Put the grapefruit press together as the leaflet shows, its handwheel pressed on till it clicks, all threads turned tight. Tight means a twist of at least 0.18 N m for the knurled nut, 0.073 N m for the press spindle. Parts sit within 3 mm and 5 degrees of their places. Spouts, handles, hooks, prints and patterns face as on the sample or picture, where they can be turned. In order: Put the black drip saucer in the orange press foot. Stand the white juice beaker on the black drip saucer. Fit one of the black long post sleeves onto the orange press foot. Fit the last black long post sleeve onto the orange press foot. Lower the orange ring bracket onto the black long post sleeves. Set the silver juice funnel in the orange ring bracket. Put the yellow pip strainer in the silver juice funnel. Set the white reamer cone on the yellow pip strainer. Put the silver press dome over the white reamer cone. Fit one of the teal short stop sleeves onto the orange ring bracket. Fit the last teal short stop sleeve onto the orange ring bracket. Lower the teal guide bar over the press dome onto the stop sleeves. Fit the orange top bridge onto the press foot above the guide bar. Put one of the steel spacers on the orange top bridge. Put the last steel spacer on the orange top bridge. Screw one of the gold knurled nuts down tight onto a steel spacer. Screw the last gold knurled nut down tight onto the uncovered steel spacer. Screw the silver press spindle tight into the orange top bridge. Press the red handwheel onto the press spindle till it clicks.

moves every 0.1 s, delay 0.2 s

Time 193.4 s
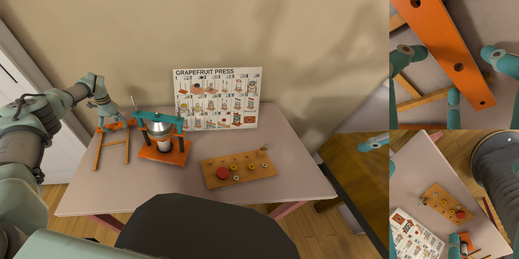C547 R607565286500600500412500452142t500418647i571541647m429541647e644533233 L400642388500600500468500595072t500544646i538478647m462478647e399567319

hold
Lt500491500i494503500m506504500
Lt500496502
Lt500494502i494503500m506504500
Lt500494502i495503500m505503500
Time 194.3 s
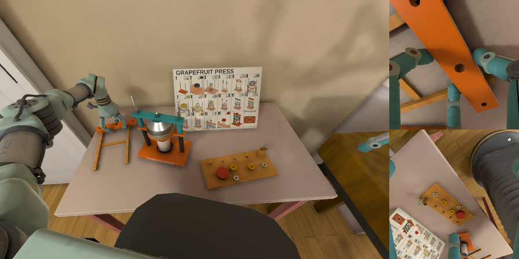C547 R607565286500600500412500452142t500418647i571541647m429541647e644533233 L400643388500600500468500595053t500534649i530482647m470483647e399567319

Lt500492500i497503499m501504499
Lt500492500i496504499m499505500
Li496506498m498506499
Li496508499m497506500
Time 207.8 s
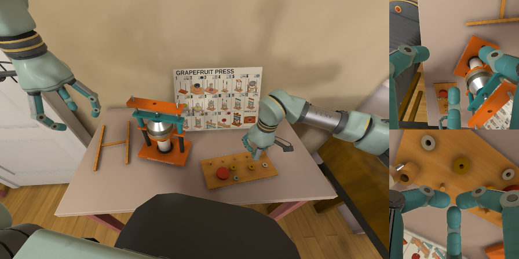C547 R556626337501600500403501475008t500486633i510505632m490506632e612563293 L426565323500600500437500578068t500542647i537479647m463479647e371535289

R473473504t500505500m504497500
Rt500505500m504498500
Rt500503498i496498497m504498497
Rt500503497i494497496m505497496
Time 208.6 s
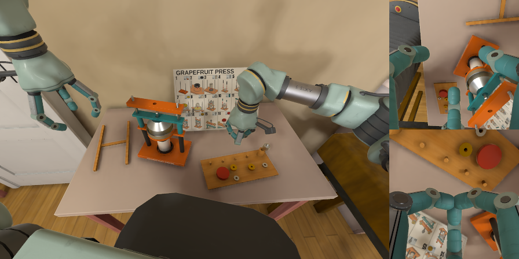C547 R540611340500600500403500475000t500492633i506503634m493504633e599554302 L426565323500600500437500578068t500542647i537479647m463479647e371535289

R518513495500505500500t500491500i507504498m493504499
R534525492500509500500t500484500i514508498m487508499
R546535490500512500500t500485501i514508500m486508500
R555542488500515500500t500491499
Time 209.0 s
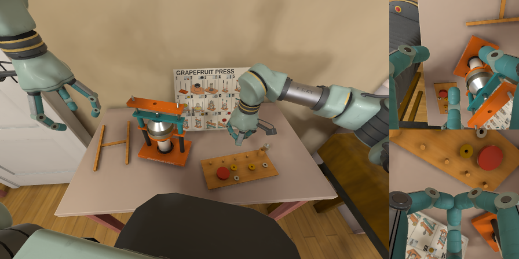C547 R542613340500600500403500476002t500490633i507504633m492505633e602555301 L426565323501600500437500578068t500542647i537479647m463479647e371535289

R558546487500516500500
R557545487500516500500i502501500
R553542488500514499500
R543534490501512499500
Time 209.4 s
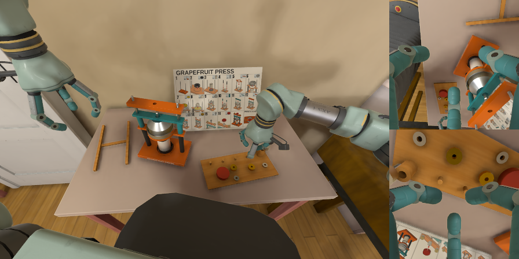C547 R556624337500600500401500490031t500476633i520512633m479512633e613564292 L426565323500600500437500578068t500542647i537479647m463479647e371535289

R532525493501509499500
R519514495
R509505497500502500500
hold
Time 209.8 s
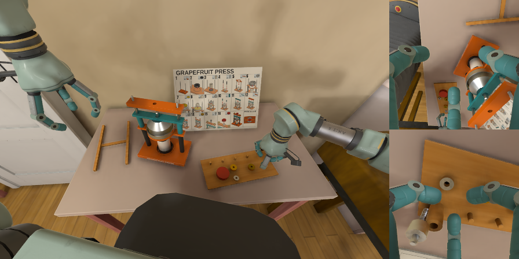C547 R572638334500600500400500506034t500475632i521512633m478513633e621572282 L426565323500600500437500578068t500542647i537479647m463479647e371535289

hold
R500506500
R500513500m500499500
R500519500m500499500
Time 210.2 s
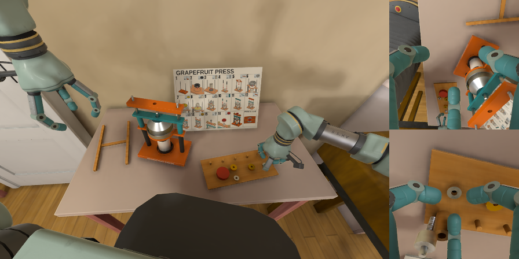C547 R576641333500600500400500509034t500475632i521512633m478513633e623572281 L426565323500600500437500578068t500542647i537479647m463479647e371535289

R501519500
R501514500
hold
hold
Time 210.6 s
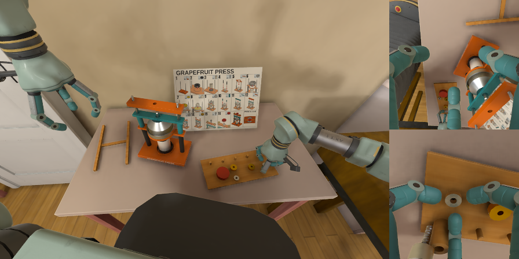C547 R576646333500600500400500508033t500475632i521512633m480513632e622575281 L426565323500600500437500578068t500542647i537479647m463479647e371535289

R502500499
Rm498498500
R502500499
hold
Rm498497500
hold
Ri501500500
Rt500505500i496497500m504497500
hold
Rt500504500i496498500m504497500
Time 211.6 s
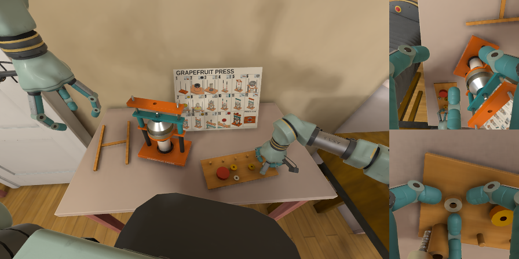C547 R576648333500600500400500508033t500475632i521512632m479513633e621577281 L426565323500600500437500578068t500542647i537479647m463479647e371535289

Rt500503500i496498500m504496500
Rt500503500i496498500m504496500
Rt500503500i496498500m504496500
Rt500504500i496498500m504496500
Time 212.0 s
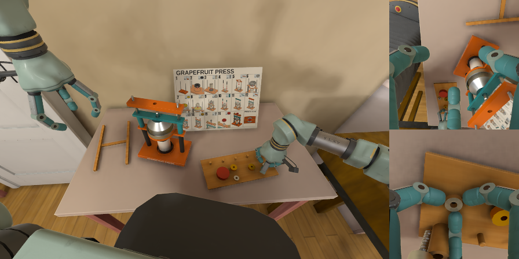C547 R576648334500600500400500508024t500480632i517510632m483512633e621577281 L426565323500600500437500578068t500542647i537479647m463479647e371535289

Rt500501500i498499500m504496500
Ri499499499m501498499
Rt500502498i496497497m503496497
Ri495497496m504496496
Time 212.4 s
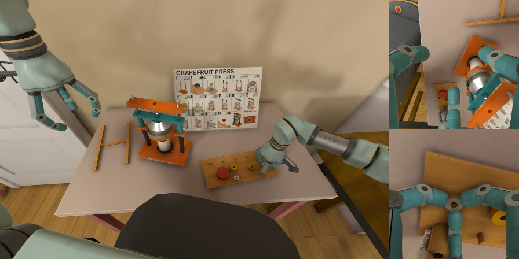C547 R576648334501600500400501508017t500483633i514508633m486510633e621577281 L426565323500600500437500578068t500542647i537479647m463479647e371535289

Rt500503498i495497497
hold
Rm504496498
hold
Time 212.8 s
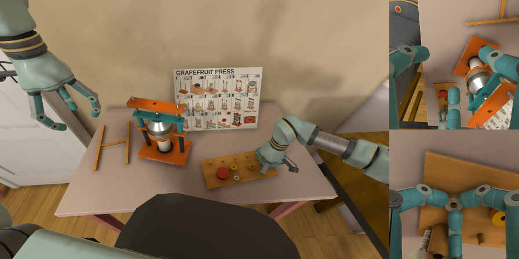C547 R576648334501600500400501508016t500483632i513508632m487509632e621577281 L426565323500600500437500578068t500542647i537479647m463479647e371535289

hold
R502495498
R502491498
R501484498
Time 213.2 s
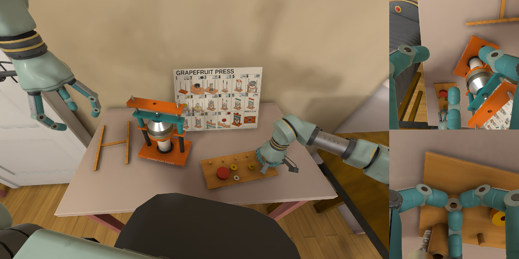C547 R576648334501600500400501508016t500483632i513508632m487509632e621577281 L426565323500600500437500578068t500542647i537479647m463479647e371535289

R499478500
R487469502500503501500
R472462505499506500500i496498498m503497498
R456456508499508500500t500502499i498498499m502499499
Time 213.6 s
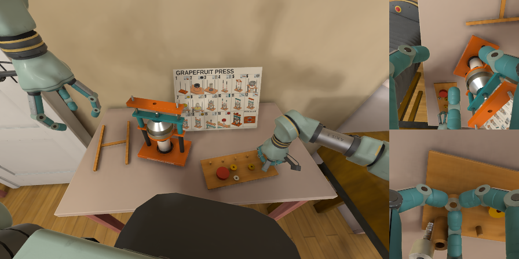C547 R575643333500600500400500509016t500483632i513507632m487508632e622575281 L426565323500600500437500578068t500542647i537479647m463479647e371535289

R446452509499509500500
R442451510500509500500
R441450510500510500500
R441450510500510500500
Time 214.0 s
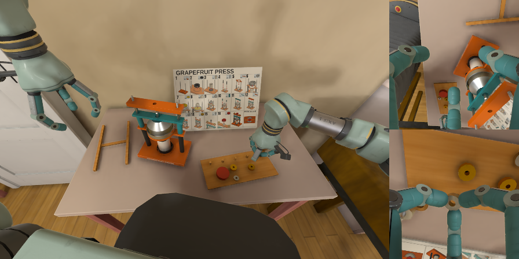C547 R561629336500600499402500518015t500483632i513507632m487508632e616569289 L426565323500600500437500578068t500542647i537479647m463479647e371535289

R441450510500510500500
R442450510500510500500
R442451510500510500500
R442451510500510500500
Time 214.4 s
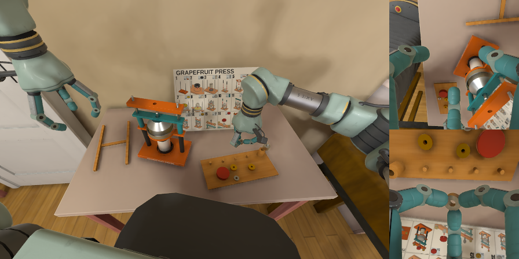C547 R541612340501600499404501529015t500483632i513507632m487508632e602560301 L426565323500600500437500578068t500542647i537479647m463479647e371535289

R441451510500510500500
R441450510500510500500
R442450509500510500500
R442450509500510500500
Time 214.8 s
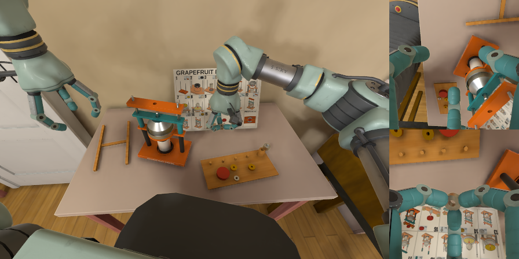C547 R521596344501600499408501540015t500483632i513507632m487508632e584549309 L426565323500600500437500578068t500542647i537479647m463479647e371535289

R442451510500510500500
R444452509500509500500
R448457509500509500500
R459472506501507500500
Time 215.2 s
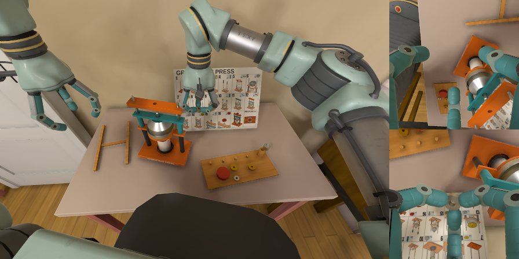C547 R502580348501600498414502551015t500483632i513507632m487508632e562537312 L426565323500600500437500578068t500542647i537479647m463479647e372535289

R472488504501505500500
R487499501
R496501500
hold
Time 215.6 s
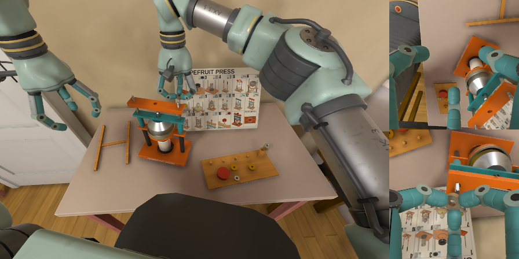C547 R488571350502600498418503557015t500483632i513507632m487508632e543528310 L426565323500600500437500578068t500542647i537479647m463479647e372535289

hold
Rt500503498i498497498m502500499
hold
hold
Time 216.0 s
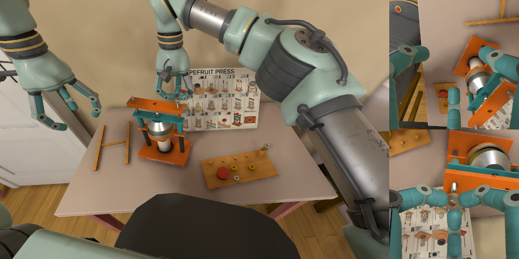C547 R487572350501600498418502557015t500483632i513507632m487508632e541528309 L426565323500600500437500578068t500542647i537479647m463479647e372535289

hold
R502499498
hold
R502499498
hold
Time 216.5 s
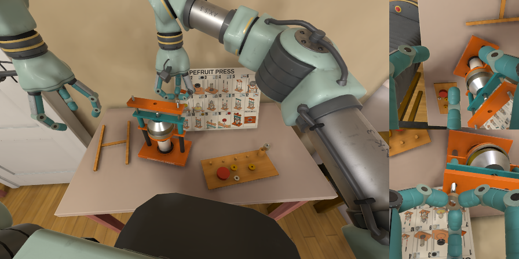C547 R487572350501600498418502557015t500483632i513507632m487509632e541528309 L426565323500600500437500578068t500542647i537479647m463479647e372535289

Rm502499499
hold
Ri497497498
R501502498
R501509497
R500514497t500504498m502498499
R500514497
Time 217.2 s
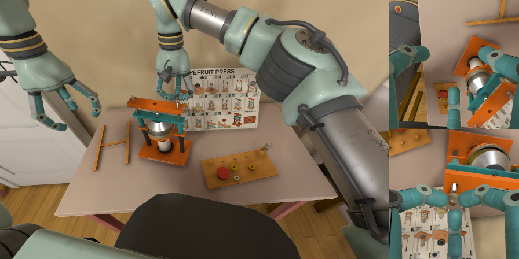C547 R487572350501600498418502557015t500483632i513507632m487509632e542529309 L426565323500600500437500578068t500542647i537479647m463479647e372535289

R500510498
hold
hold
Rt500502498m501499499
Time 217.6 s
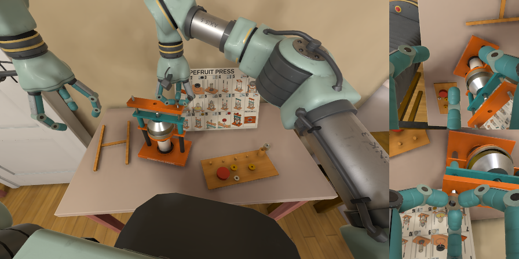C547 R487577350501600498418502557015t500483632i513507632m487508633e543532310 L426565323500600500437500578068t500542647i537479647m463479647e372535289

R501499498
Rt500503498i498498499
R501500498
R501502499499500500500
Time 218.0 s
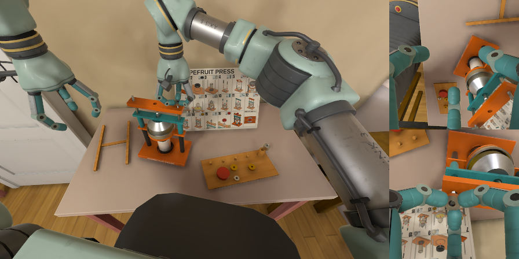C547 R487577350501600498418502557015t500483632i513506632m487508632e543532310 L426565323500600500437500578068t500542647i537479647m463479647e372535289

R501506499
R501508499498500499500
R501509499
R501506499
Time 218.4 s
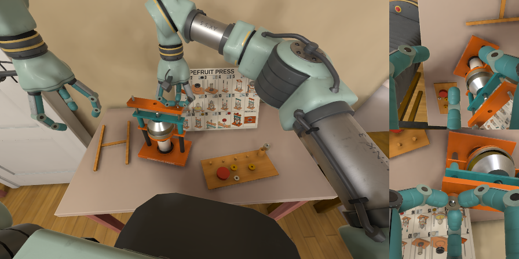C547 R487579350502600497418503557015t500483632i513506632m487508632e542533311 L426565323500600500437500578068t500542647i537479647m463479647e372535289

hold
hold
Rt500502499m502499499
Rt500501500i499499500m501500500
Rt500499500i501500500m499500500
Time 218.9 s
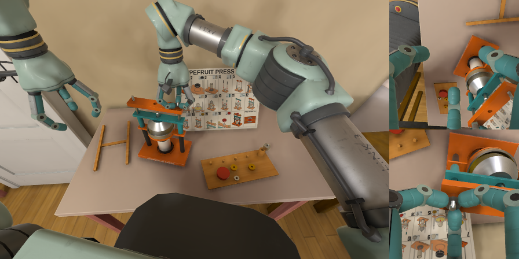C547 R487580350502600496418504557015t500484631i513507632m487509632e542534311 L426565323500600500437500578068t500542647i537479647m463479647e372535289

Rt500498500i502501500m498501500
Rt500496500i503502500m496502500
Rt500495500i504502500m496502500
Rt500493501i507504500m494503500
Rt500496501i505504500
hold
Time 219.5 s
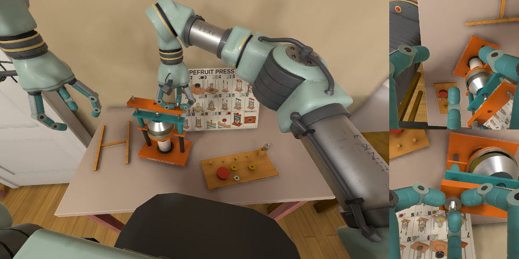C547 R487581350502600496418504557023t500479631i517508632m483511632e542534311 L426565323500600500437500578068t500542647i537479647m463479647e372535289

R501499498
R501497498
R501489498
R501480498
R501475498
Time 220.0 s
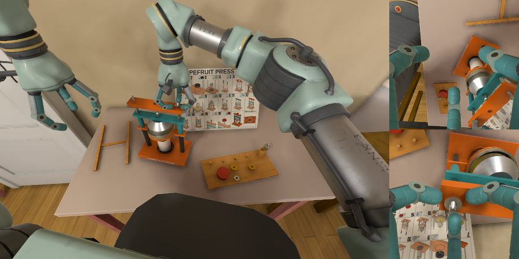C547 R487581350502600496418504557032t500476632i521512632m479513632e542534311 L426565323500600500437500578068t500542647i537479647m463479647e372535289

R501476498
R501483498
hold
hold
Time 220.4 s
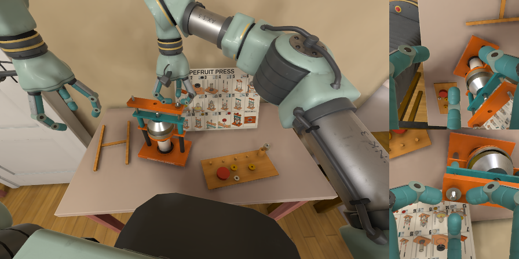C547 R487575350502600496418504557032t500476632i521512632m479513632e540530309 L426565323500600500437500578068t500542647i537479647m463479647e372535289

hold
hold
Rt500498502i502501502m498501502
Rt500486511i513507511m487507511
Rt500468516i531518516m469517516
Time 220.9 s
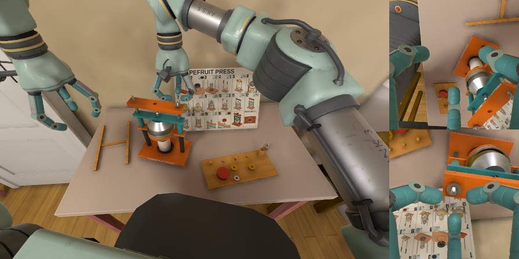C547 R487572350502600496418504557032t500476632i521512632m479513633e540528309 L426565323500600500437500578068t500542647i537479647m463479647e372535289

Rt500457512i541524512m459523512
Rt500461504i536521503m464520503
Rt500474498i522513498m478513498
Rt500487497
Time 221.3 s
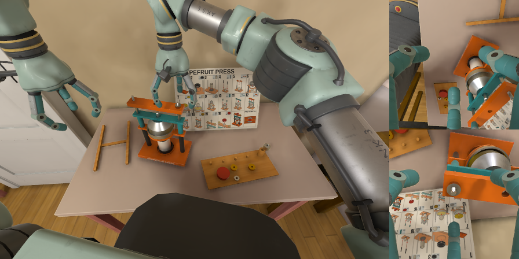C547 R487572350502600496418504557112t500437649i556532649m444532650e540528309 L426565323500600500437500578068t500542647i537479647m463479647e372535289

Ri503502499
hold
R508500498500494501500t500512501i493496500m507496500
R520502499500483501500t500515501i490494500m511494500
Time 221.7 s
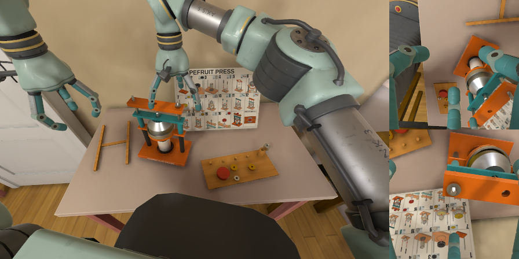C547 R487572350502600496418504557142t500419646i571541647m429541647e540528309 L426565323500600500437500578068t500542647i537479647m463479647e372535289

R533507498500471502500i491495499
R541514497499462502500t500506499i492495499m508495499
R542522493499458502500t500504499i491495499m509495499
R540530489499457502500t500504500i490494500m509495500e547523505
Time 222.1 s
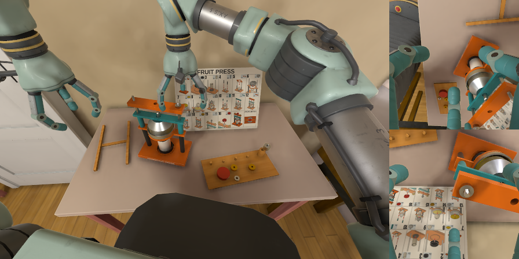C547 R494574350502600497408503539121t500433647i560535647m440535647e546528310 L426565323501600500437500578068t500542647i537479647m463479647e372535289

R537535486500456502500t500505500i489494500m510494500
R535539484500456501500t500507500i489494500m510494500
R534540483500456501500t500507500i489494500m510494500
R534541483500456501500t500508500i489494500m510494500
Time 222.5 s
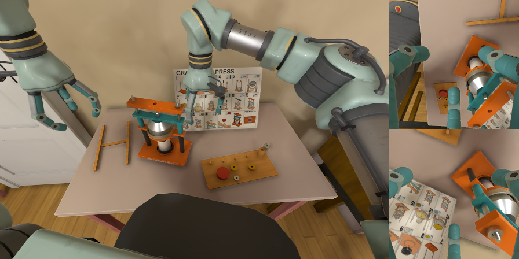C547 R506584347501600497401501489099t500439647i548528646m451528647e563535312 L426565323500600500437500578068t500542647i537479647m463479647e372535289

R534542483500456502500t500508500i490494500m510494500
R535542483500456502500t500508500i490494500m510494500
R535542483500456501500t500508500i496497500m504497500
R534541483500456501500t500512500i496497500m505497500
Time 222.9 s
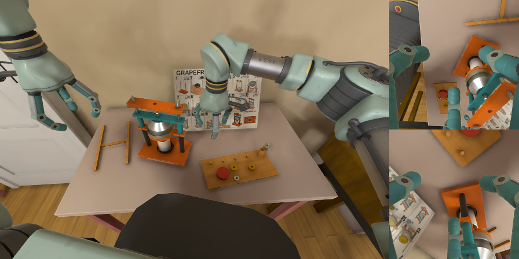C547 R518599342501600498419500441074t500449647i536521646m463521647e578543310 L426565323500600500437500578068t500542647i537479647m463479647e372535289

R534541483500456501500t500512500m504498500
R534541483500456501500t500502499i496498499m505498499
R534541483500456501500t500504499i492495498m509495498
R534542483500456501500t500502500i499500500m502499500
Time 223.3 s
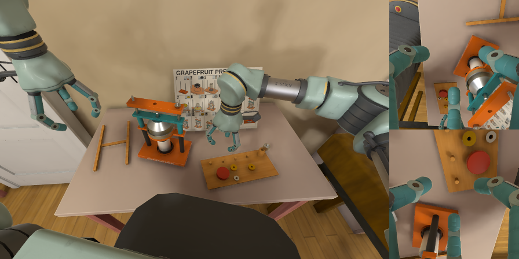C547 R529613337501600498458499409057t500462647i531517646m469518647e590549307 L426565323500600500437500578068t500542647i537479647m463479647e371535289

R532540484500456501500t500506499i497498499m504498499
R529537485500456501500t500502500i504502501m496502501
R521530488501456501500i503502501
R511522490501456501500
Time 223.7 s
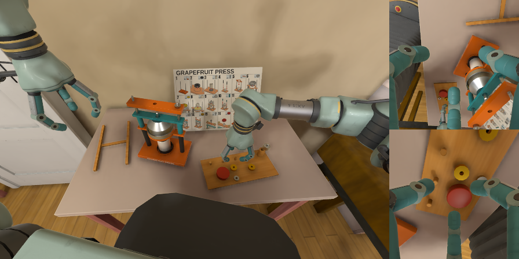C547 R540627332500600499509498400048t500465646i527515645m474515646e600555302 L426565323500600500437500578068t500542647i537479647m463479647e371535289

R502514494501459501500
R495507496500463500500
R493502498500472500500
hold
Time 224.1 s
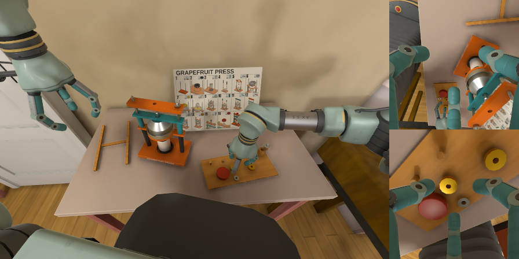C547 R543635329500600499555500417053t500465646i530517647m470517647e604557299 L426565323500600500437500578068t500542647i537479647m463479647e371535289

hold
hold
hold
R501506501501500500500t500504501i496498500m504497500
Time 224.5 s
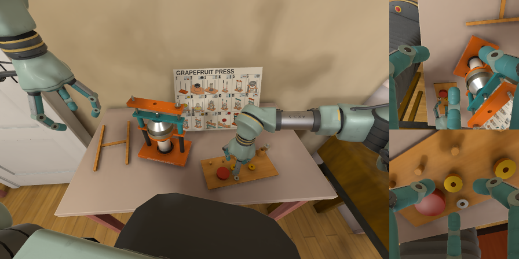C547 R542636329500600499570499429053t500465646i530517647m470517647e603556300 L426566323500600500437500578068t500542647i537479647m463479647e371535289

R500513502
R500519502t500504500i496498500m505497500
R500520501501500501500t500506500i496498500m505498500
R501516500i496498500m505498500
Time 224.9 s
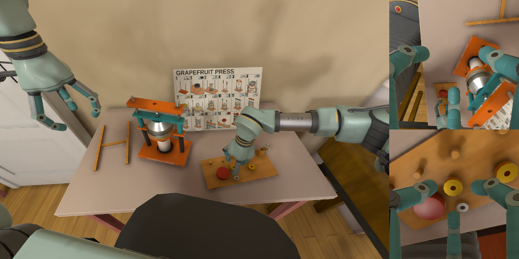C547 R542637329500600500570500429047t500468647i527516647m473515647e602557301 L426565323500600500437500578068t500542647i537479647m463479647e371535289

R501510499t500505500i496497500m505498500
R501505499t500505500i496497500m504497500
Rt500505500i496497500m504497500
Rt500505500i496498500m504497500
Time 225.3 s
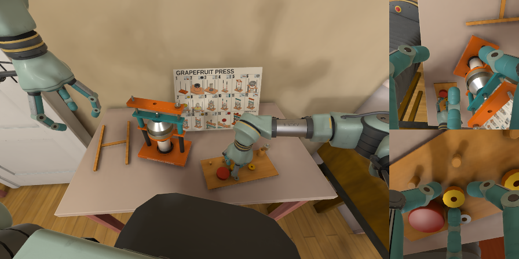C547 R542644330500600500570501429034t500475647i522513647m479513647e602561300 L426565323500600500437500578068t500542647i537479647m463479647e371535289

Rt500505500i496498500m505497500
Rt500501500i496498500m505497500
Rt500502499i498499499m502498499
Rt500507497i493496496m508495495
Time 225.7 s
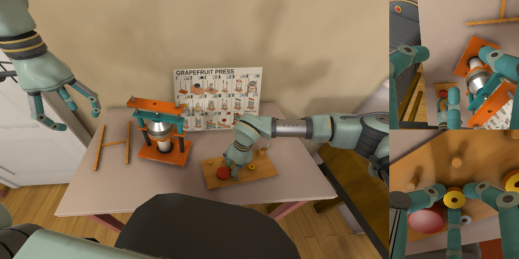C547 R542644330500600500570501429026t500480647i519511647m482511647e602562300 L426565323500600500437500578068t500542647i537479647m463479647e371535289

Rt500512495i487493493m514492492
Rt500514493i484491491m517490490 Lt500502501i501499501m499499501
Rt500513494 Lt500511503i510494503m490494503
Lt500523503i522487503m478487503
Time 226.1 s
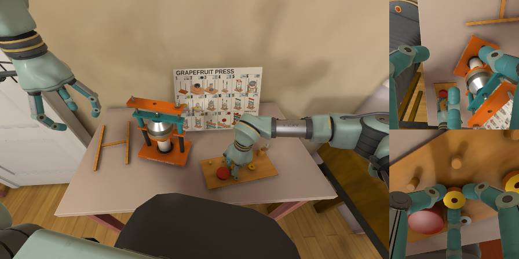C547 R542644330500600500570501429023t500481646i518510646m483510646e602562300 L426566323500600500437500578068t500542647i537479647m463479647e371535289

Lt500534499i529483499m471483499
Lt500525498i524486497m476486497
Lt500516497
Lt500508498
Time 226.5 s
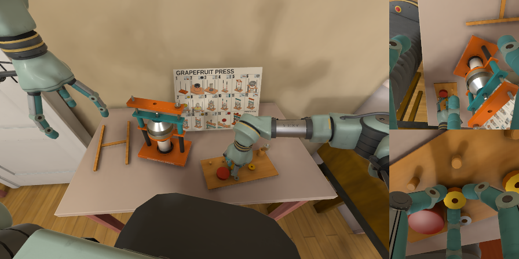C547 R542644330500600501570501429022t500482646i517510646m483509646e602562300 L426565323500600500437500578126t500572649i561464649m439464649e371535289

hold
Lt500501500
R501492498 L507502498t500486500i493504500m507504500
R502480497500501500500m517492492 L517508498500502500500t500487500i490506500m510506500
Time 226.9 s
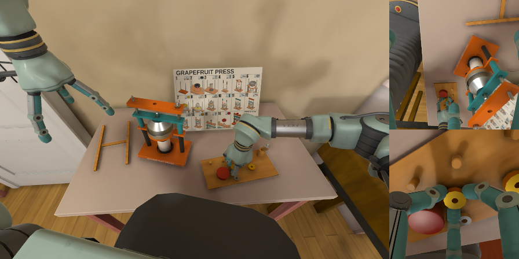C547 R542644330500600501570501429022t500482646i517510646m483509646e602562300 L426565323500600500437500578142t500583647i570459647m430459647e371535289

R510466493500507500500 L531518498500503500500t500490499i491505499m509505499
R522454485500518500500 L546527497500505500500t500494499i491505499m508505499
R535449477500528500500 L557534497500506500500t500494500i491505500m509505500
R544446471500535500500 L564538496500507500500t500495500i490506500m510506500
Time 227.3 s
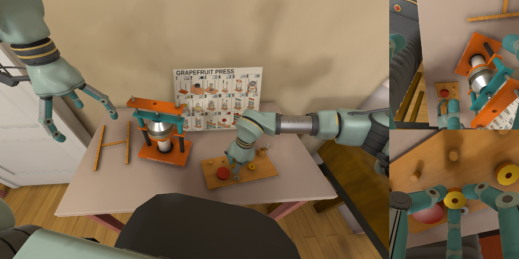C547 R543638329500600501568501426023t500482646i518510646m483510646e604559300 L432569323500600500439500579122t500569647i560465647m440465647e373535291

R547446468500537500500 L566540496500507500500t500494500i490506500m510506500
R548446467499539500500 L567541495500507499500t500493500i490506500m510506500
R548447467499539500500i483493492m515489492 L566541496500506499500t500492500i490506500m510506500
R548447467499539500500 L566540496500506499500t500492500i490506497m510506498
